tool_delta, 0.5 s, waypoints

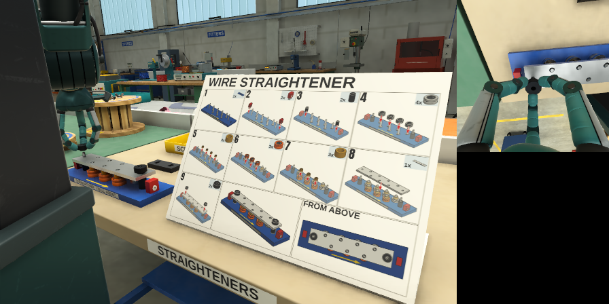R -409 204 834, 1 100 -4, 30 -4 -95, 24, tips 0 -18 152, 17 10 152, -19 11 152. Base. Camera 295, -1 28 96, 100 5 0

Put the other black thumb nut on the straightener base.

R500499514500500500485t500512494i486492493m515491492 B500500500
